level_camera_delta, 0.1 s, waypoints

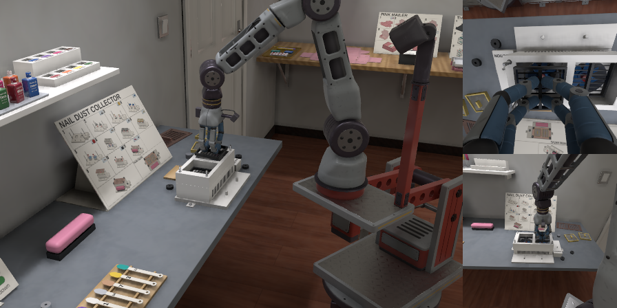R -65 630 1482, -2 100 8, -32 7 -94, 2, tips 19 -8 147, 18 10 146, -18 9 147, -18 -9 146. Base. Camera 1530, 0 40 92, 100 0 0

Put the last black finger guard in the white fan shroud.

R501504500499500499498t500502498i500495498m500494498r500505498 B499500500
